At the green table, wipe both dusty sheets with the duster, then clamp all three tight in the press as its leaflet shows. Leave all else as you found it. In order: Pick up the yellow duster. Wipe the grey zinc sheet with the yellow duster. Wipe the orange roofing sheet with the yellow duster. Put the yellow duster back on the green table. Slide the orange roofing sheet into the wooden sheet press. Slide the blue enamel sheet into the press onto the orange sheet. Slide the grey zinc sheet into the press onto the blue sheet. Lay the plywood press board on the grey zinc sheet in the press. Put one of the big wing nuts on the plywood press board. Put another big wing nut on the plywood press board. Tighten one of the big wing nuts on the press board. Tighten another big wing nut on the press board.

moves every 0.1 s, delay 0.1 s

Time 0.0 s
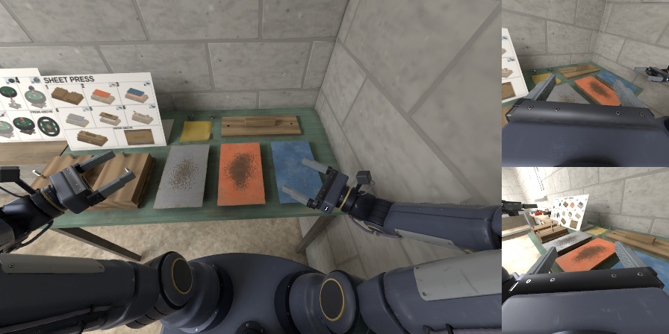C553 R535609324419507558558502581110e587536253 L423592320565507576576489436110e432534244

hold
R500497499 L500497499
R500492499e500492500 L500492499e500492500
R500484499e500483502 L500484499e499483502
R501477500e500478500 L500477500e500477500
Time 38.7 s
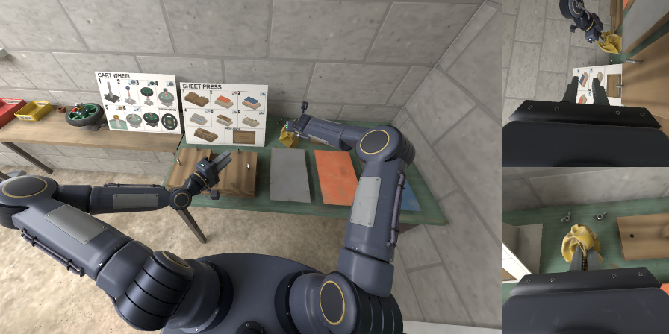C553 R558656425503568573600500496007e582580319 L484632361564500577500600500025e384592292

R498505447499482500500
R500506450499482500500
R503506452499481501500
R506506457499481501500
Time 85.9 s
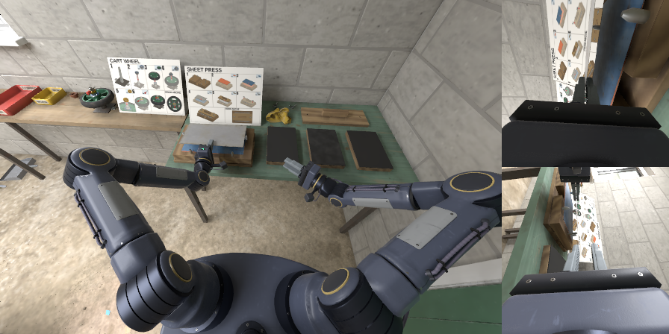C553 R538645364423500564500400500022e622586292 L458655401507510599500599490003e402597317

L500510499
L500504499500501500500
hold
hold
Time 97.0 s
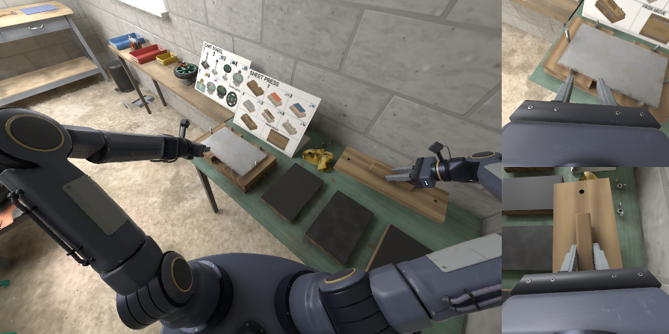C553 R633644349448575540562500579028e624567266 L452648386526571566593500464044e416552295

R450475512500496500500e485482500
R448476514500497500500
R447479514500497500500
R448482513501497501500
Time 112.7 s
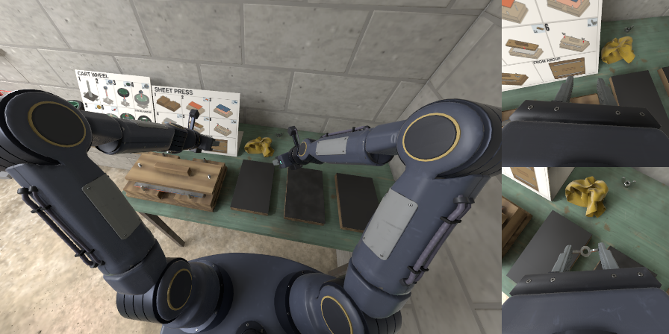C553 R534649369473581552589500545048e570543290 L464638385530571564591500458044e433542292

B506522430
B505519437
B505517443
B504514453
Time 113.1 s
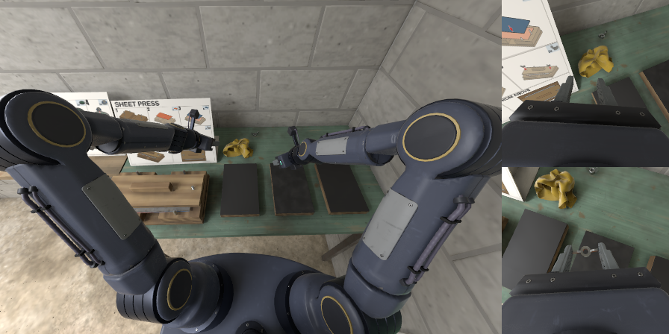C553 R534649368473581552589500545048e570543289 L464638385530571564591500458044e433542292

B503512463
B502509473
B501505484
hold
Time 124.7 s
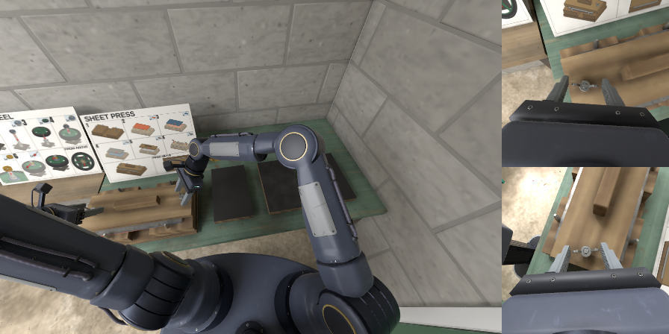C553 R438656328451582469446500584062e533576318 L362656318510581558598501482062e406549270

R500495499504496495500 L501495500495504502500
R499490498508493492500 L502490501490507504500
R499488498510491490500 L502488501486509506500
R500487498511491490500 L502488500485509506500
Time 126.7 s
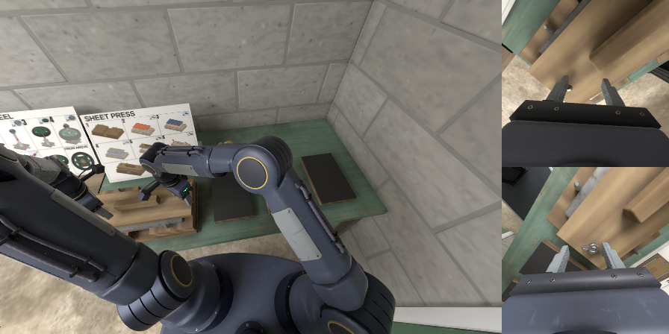C553 R442655328500600500414500551062e511568300 L375655313500600500582500442062e419542277

R526499508500492500500 L484499475500503500500
R524499495500492500500 L477499481500503500500
R518499484500492500500 L474499492500503500500
R510499476500492499500 L477499505500503500500
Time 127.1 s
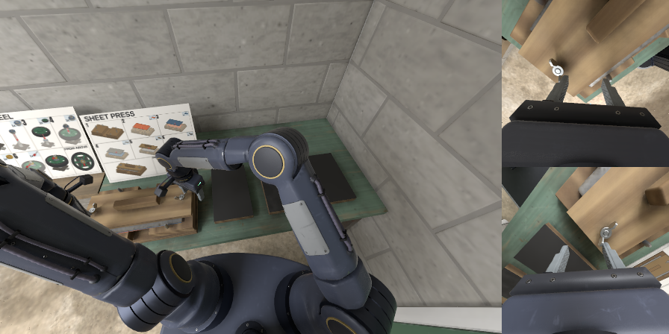C553 R452655330500600500409500541063e518565303 L368655304500600500579500439062e418542274

R498500473500491499500 L486499517500503501500
R488500475500492500500 L495499523500502501500
R480500483500492500500 L507499525500503501500
R478499496500492500500 L516499522500503500500
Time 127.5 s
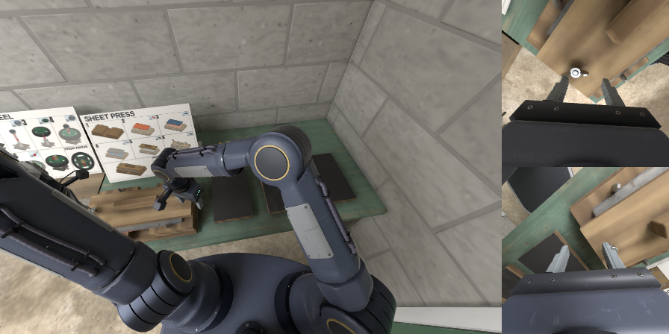C553 R450655321500600500405500530062e518562301 L363655311500600499576499435062e414545279

R480499510500491500500 L525500515501504500500
R485499521500491500500 L527500504501504500500
R495500529500491501500 L523499490501503500500
R505500531500492501500 L515499480500503500500
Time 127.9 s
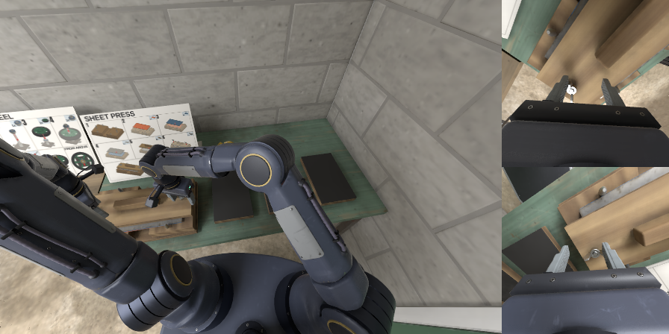C553 R442655326501600500402501518062e512568301 L372655315499600500573500432062e417544279

R516500527500492501500 L504499473500503499500
R522499517501492500500e517499512 L493499471500503499500
R524499503501492500500 L482499476500503500500
R523499491500492500500 L475499484499503500500
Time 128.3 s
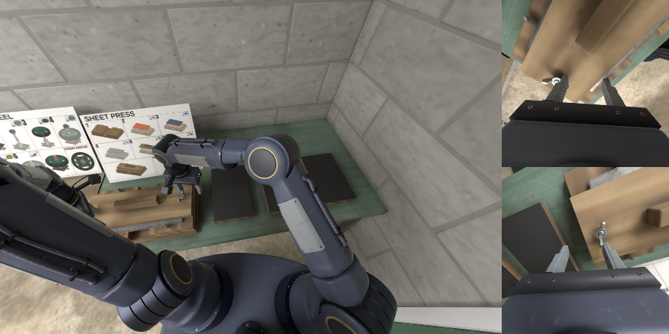C553 R448655335500600500400500506063e516571306 L372655306500600500570500428062e419541274

R516499480500492500500 L473499496499503500500
R507499473500492500500 L477499508500503500500
R496500473500492499500 L487499518500503501500
R487500477500491499500 L497499523500503501500
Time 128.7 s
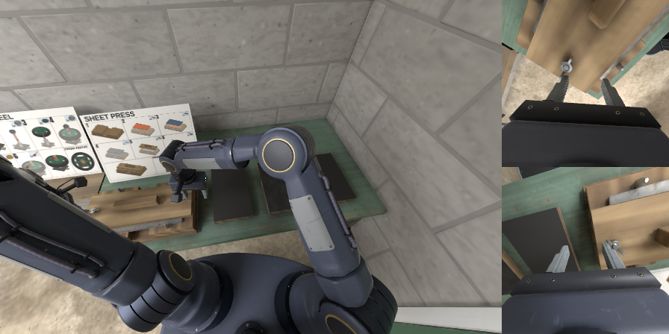C553 R453655328500600500400500494062e522565306 L362655306501600499566499425062e414544277

R479500489499491500500 L510499525501503501500
R477499502499492500500 L520500521501503500500
R479499515500492501500 L526499511501503500500
R484499524500491501500 L527499500501504500500
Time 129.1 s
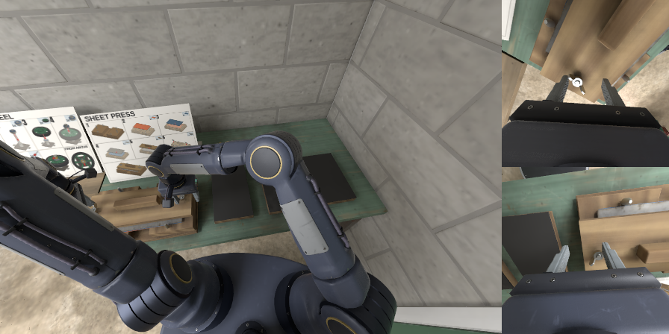C553 R445655326501600500402501483062e516568304 L367656314500600499563499422062e415546280

R495500530500491501500 L522499487500504500500
R506500530501492500500 L513499479500503500500
R515499523501493500500 L501499473500503500500
R521499510501492500500 L489499473500503500500
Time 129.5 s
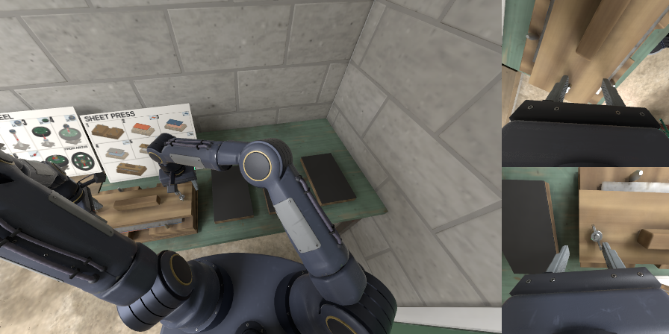C553 R444656337500600500405500470062e513575307 L374656309500600500559500419062e418542276

R524499497501492500500 L478499479500503500500
R523499486500492500500e522485503 L473499488500503500500
R515499477500492500500e515487500 L473499500500503500500
R505500473500492500500e506490497 L478499511500502500500
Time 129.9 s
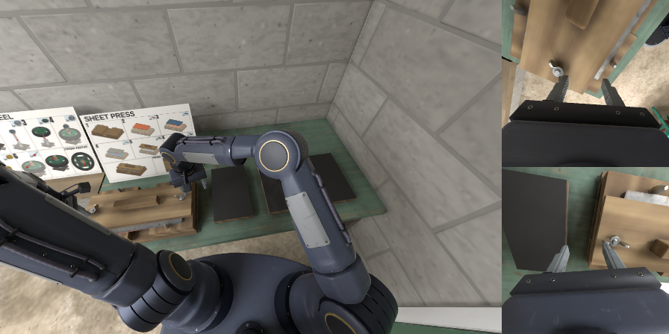C553 R452655336500600500409500459062e521571310 L365655302500600500555500416062e416543274

R493500475500491499500 L489500520500503501500
R483499483500491500500 L500500524500503501500
R477500495499491500500 L513500523500503501500e501502505
R474500506500492500500 L522499517500503500500
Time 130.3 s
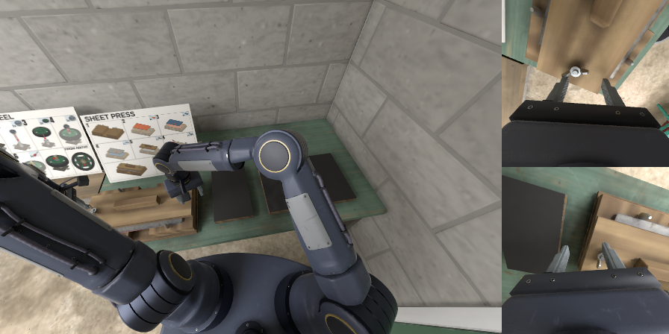C553 R448656328500600500414500449062e520569308 L361656310500600500551500414062e413546279

R477500518500492500500 L528499507501503500500
R484499525500492501500 L527499496500503500500
R496499528500492501500 L519499484500503500500
R506499526501492501500 L510499477500504500500
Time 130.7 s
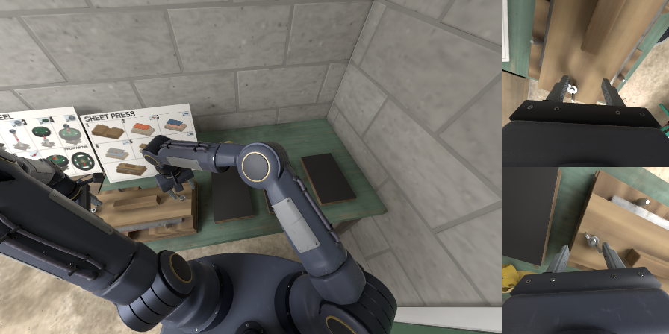C553 R440656336500600499421500439062e512578308 L371656312500600500548500412062e416544277

R518499517501492500500 L497499473500504500500
R524500506501492500500 L486499474499503500500
R525500493501492500500 L476499482500503500500
R522499483500492500500 L472499493500503500500
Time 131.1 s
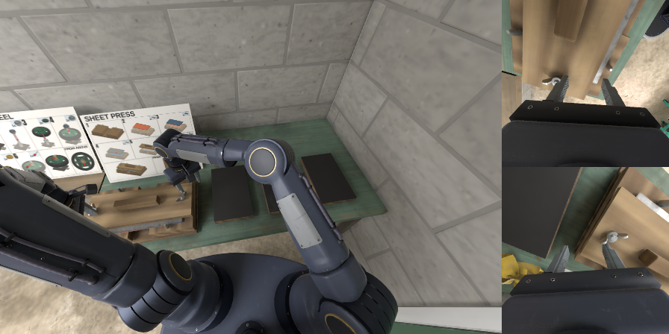C553 R447656341500600500429500430062e516578311 L369656303500600500543500410062e417542273

R513499477500492500500 L473499504500502500500
R501499475500492500500 L480499514500502500500
R488500479500491499500 L492500521500503501500
R478500486499491499500e482513497 L502499524500503501500
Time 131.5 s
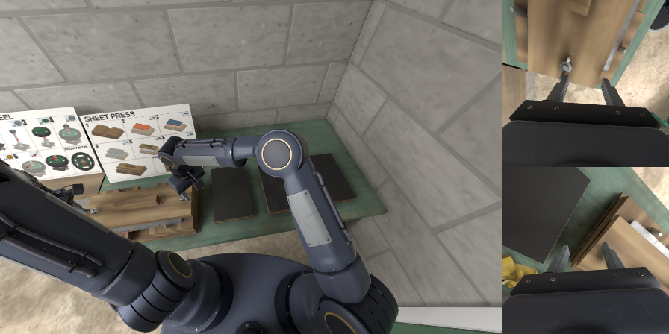C553 R450656333500600501437500422062e521572311 L359656306501600500539500408062e412546277

R473500497499491500500 L516499520500503501500
R472499509500492501500 L525499513500503500500
R478499518500492501500 L528499502500504500500
R487500521500493500500 L522500493501503500500
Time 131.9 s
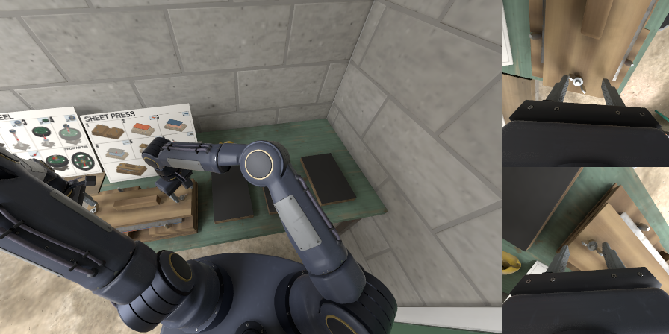C553 R439656334500600500448500415062e513578309 L366656313500600499535499406062e414546279

R497500509500495500500 L509500494500502500500
R502501492501498501482 L495500502500501500482
R505503479 L483503510
R506506474 L479506512
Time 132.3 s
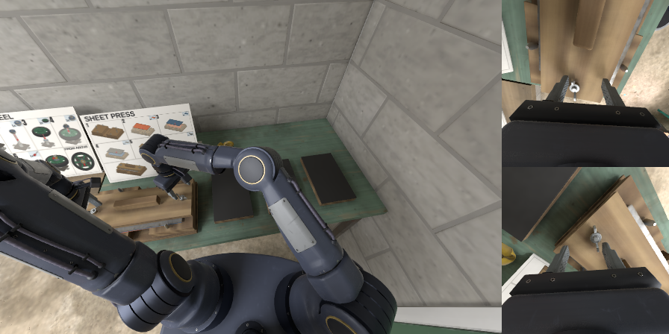C553 R438657335500600500453500412062e509583309 L367656313500600500532500405062e415544278

R504505481 L485505509
L494502503
R502499498
hold
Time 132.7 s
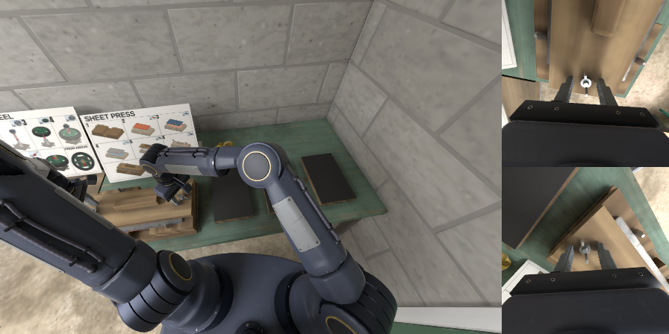C553 R439659329500600500453500412044e512579308 L362658316500600500532500405044e412548282

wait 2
R500499499500500500460 L501499499500500500460
R501499499500500500460 L501499499500500500460
R501499499500500500460 L501499499500500500460
hold
R501499499500500500462 L501498499500500500461
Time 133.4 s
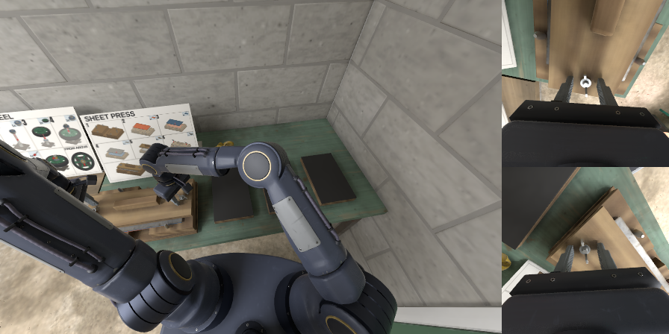C553 R439658329500600500453500412038e512578309 L362659316500600500532500405039e411548282

hold
hold
hold
R500499498500509500500 L501498500501509500500
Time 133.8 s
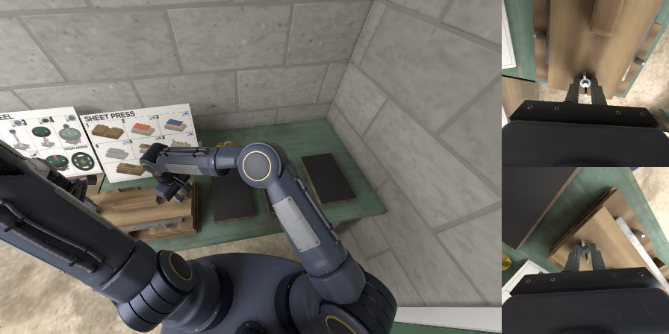C553 R439658329500600500453500412020e512579309 L362659316500600499532499405019e412548282

R500499498500526500500 L501498500501526500500
R500499498500539500500 L501498500500539500500
R500499498500542500500 L501498500500542500500
R500499498500543500500e496498496 L501498500500543500500
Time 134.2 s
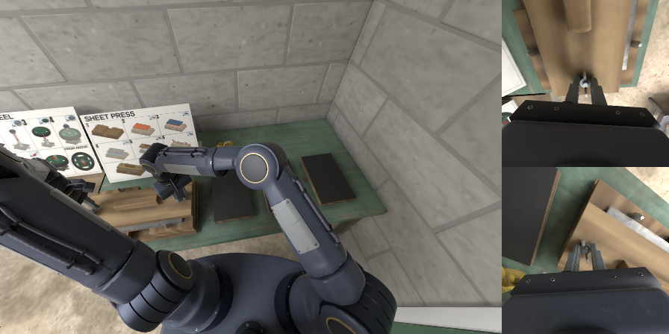C553 R439658329500600500423500437020e511577307 L362659316500600499494499400019e411549281

R500499498500543500500 L501498500500543500500
R500499498500544500500 L501498500501545500500
R500499498501544501500 L501498500501544500500
R500499499501540501500 L501498500500540500500
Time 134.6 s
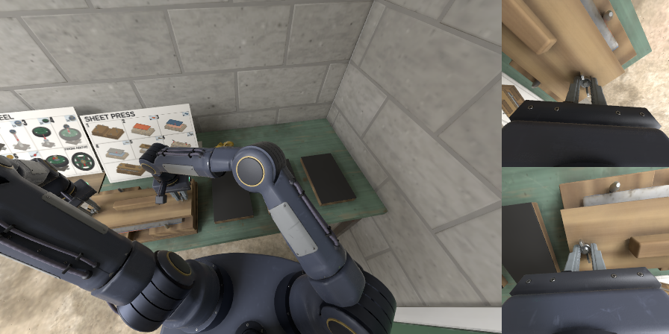C553 R439659329501600500400501492019e509576305 L362659315500600500438500422019e409549279

R500499499500533501500 L501498500500533500500
R500499499500522500500 L501498500500522500500
R500499499500511500500 L501498500501511500500
hold
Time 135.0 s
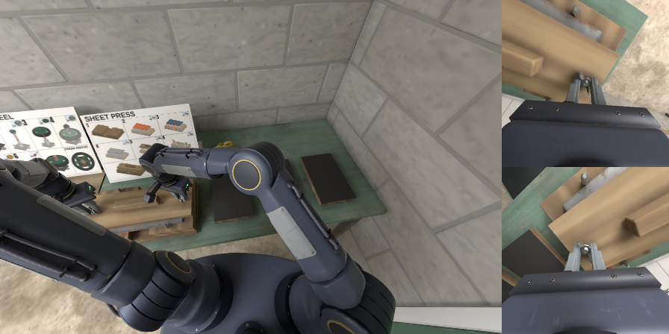C553 R439659329501600500405501530019e508574303 L362659316500600499413499451019e408549277

hold
R500499499500518501500 L501498500500522500500
R500499499500535501500 L501498500500542500500
R501499499501542500500e496498494 L502498499500552500500
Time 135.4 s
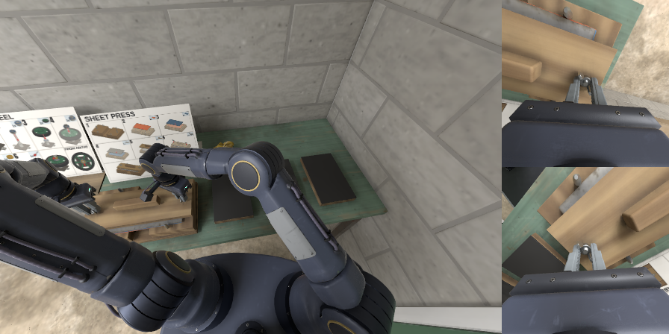C553 R439659329500600500411500545020e508574302 L362659316500600500405500470020e408549276

R501499499501542500500 L501499499500552500500
R500499499500539500500 L501498499500545500500
R500499499500534500500 L501498500500537501500
R500499499500529500500 L501498500500531501500e495502495
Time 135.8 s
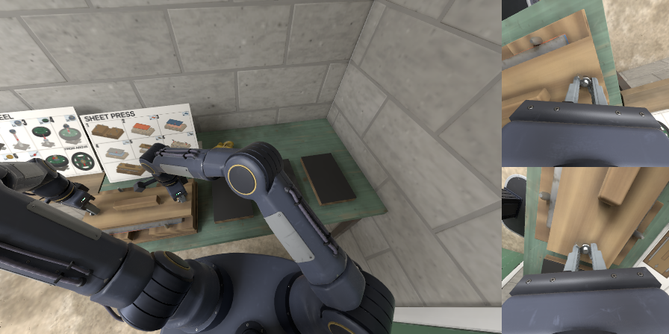C553 R439658329500600500445500583020e507572300 L362658316500600500405500530020e406550274

R500499499500525500500 L501498500500527500500
R500499499500518500500 L501498500500518500500
L501498500500512501500
hold
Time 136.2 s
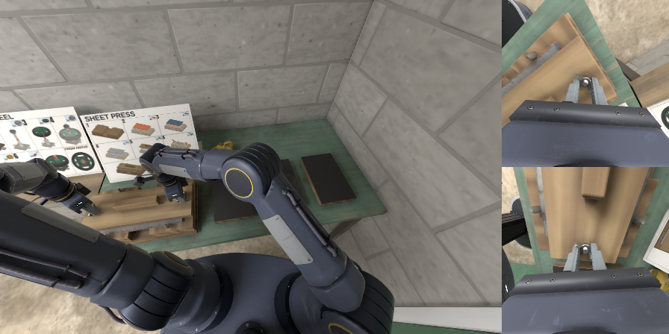C553 R439659329500600500464500593020e506572298 L362659316500600500413500550021e405550273

hold
R500499499500496500540 L501498500500497500540
R500499499500486500540 L501498500500487500540
R500499499500488500540 L501498500500489500540
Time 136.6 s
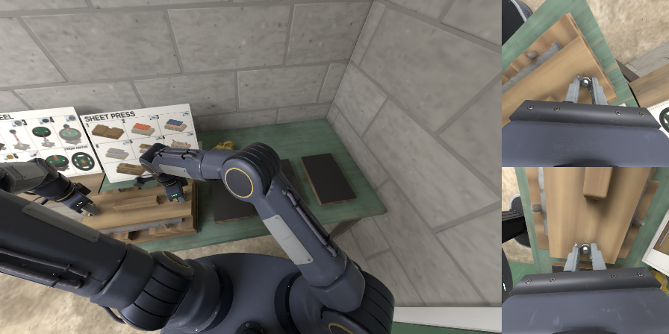C553 R439659330500600500458500591020e506572299 L362659316500600499411500545021e405550273

R501499499500496500540 L501499499500496500534
R501499499500500500540
R502497499 L501497498
R502484499 L501484498
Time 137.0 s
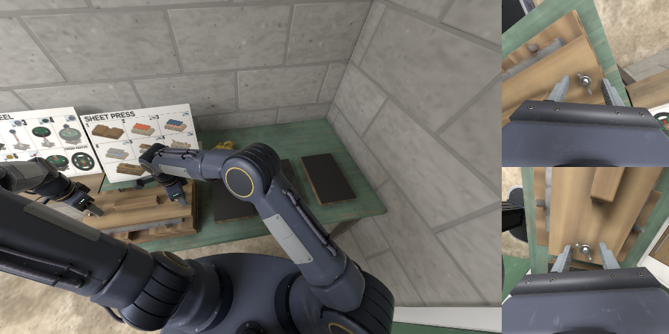C553 R439658329500600500452500587058e506572299 L362658316500600500408500538060e405550273

R502469497501500500500 L501469497501500501500
R502460489504500501500 L503461489504500501500
R504461478508500502500 L505461478508500501500
R506466466513500502500e515459468 L507466466513500502500
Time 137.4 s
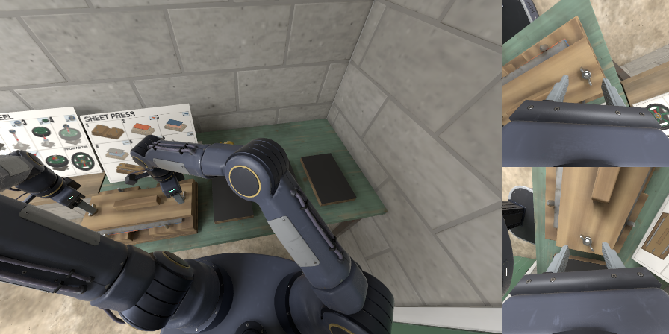C553 R439646327499600503452497588062e508566296 L363646313499600503408498538062e410545269

R508474460516500502500e514461461 L508474460516500503500
R508480460516500503500 L507480460516500503500
R507483466513500503500 L506483466513500502500
R504489480508500501500 L504489480508500502500
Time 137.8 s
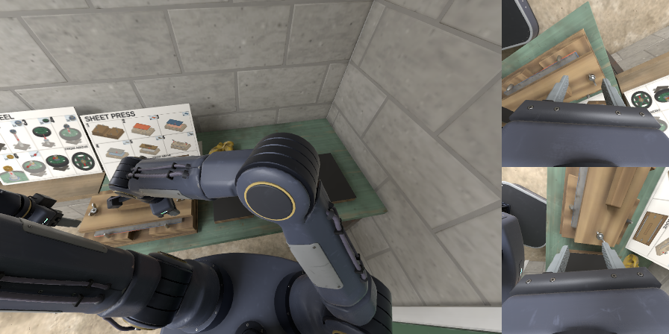C553 R442636312495597525452476585062e514550281 L365636298495597525408486536062e426536258

R502496492503500500500 L502496492
hold
hold
hold
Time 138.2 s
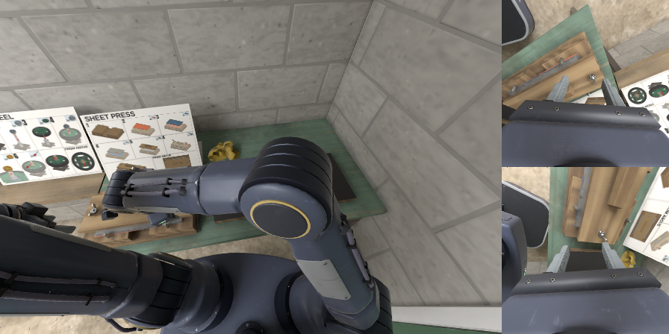C553 R443634308495596529452472583062e515546275 L366634295494595529408483536062e431534257

hold
hold
hold
hold
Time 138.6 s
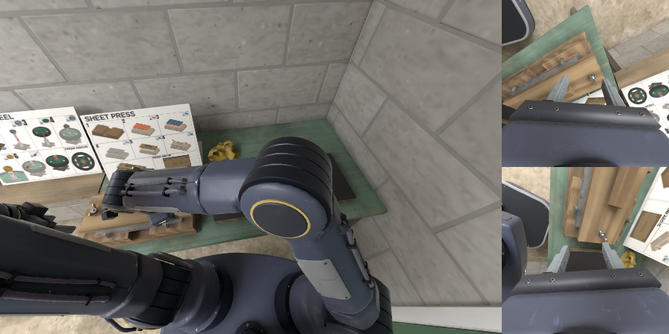C553 R443634308495596529452472583062e515546275 L366634295494596529408483536062e431534257

hold
hold
hold
hold
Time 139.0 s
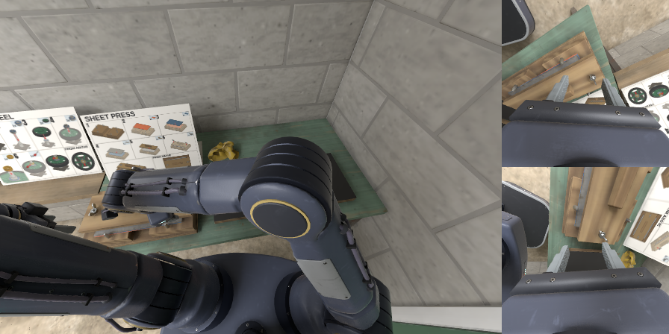C553 R443634308495596529452472583062e515546275 L366634295494596529408483536062e431534257

done
